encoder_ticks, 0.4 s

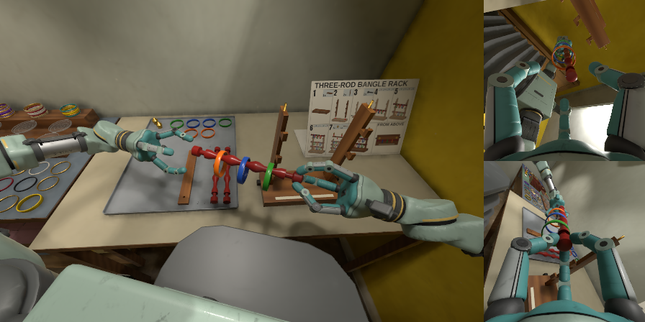R joints 70 68 -92 139 25 16 112, 344 -62 247, 16 99 4, 95 -16 26, 19, tips 0 -17 145, 15 9 146, -15 9 146. L joints 84 76 -105 100 -22 84 -57, 382 244 222, -9 -100 0, 98 -9 19, 85, tips 0 50 146, 44 -25 147, -44 -25 147. Torso joints 299. Base. Head 12 48. Camera 101 15 552, 65 14 -75, 21 -98 0
2850,2826,996,3628,2327,2226,3318,19,0,-17,145,15,9,146,-15,9,146,2999,2915,853,3191,1795,3007,1394,85,0,50,146,44,-25,147,-44,-25,147,299,0,0,2048,2185,2595

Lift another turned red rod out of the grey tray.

2844,2827,1002,3633,2330,2223,3314,5,-1,5,132,-14,-7,124,14,-8,125,2999,2919,853,3195,1794,3007,1393,86,0,50,146,45,-26,147,-44,-26,147,299,10,-18,2094,2183,2595
